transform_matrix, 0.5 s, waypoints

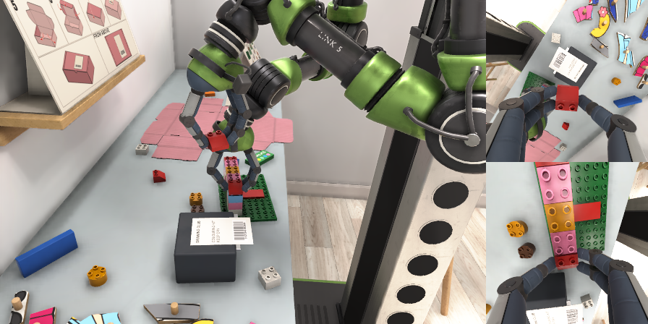R 296 32 835, -7 5 -100, -99 -15 6, 27, tips 0 -22 145, 12 21 146, -12 22 146. L 323 155 1011, 0 0 -100, 84 54 0, 28, tips 0 23 145, 12 -22 146, -12 -22 146. Base. Camera 254 698 1281, 3 -86 -50, -100 -6 3
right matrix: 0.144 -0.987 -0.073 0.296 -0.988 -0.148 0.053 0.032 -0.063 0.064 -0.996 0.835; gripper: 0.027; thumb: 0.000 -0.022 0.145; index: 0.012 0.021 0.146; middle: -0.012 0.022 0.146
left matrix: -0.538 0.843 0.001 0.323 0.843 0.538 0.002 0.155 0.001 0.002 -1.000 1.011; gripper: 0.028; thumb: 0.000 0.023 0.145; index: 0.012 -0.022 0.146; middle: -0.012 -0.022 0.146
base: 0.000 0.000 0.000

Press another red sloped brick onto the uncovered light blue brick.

right matrix: 0.142 -0.986 -0.086 0.295 -0.988 -0.147 0.050 0.032 -0.062 0.078 -0.995 0.828; gripper: 0.010; thumb: 0.000 0.005 0.132; index: 0.012 -0.002 0.137; middle: -0.012 -0.001 0.137
left matrix: -0.538 0.843 0.001 0.323 0.843 0.538 0.003 0.155 0.002 0.002 -1.000 1.011; gripper: 0.013; thumb: 0.000 0.018 0.144; index: 0.012 -0.019 0.145; middle: -0.012 -0.019 0.145
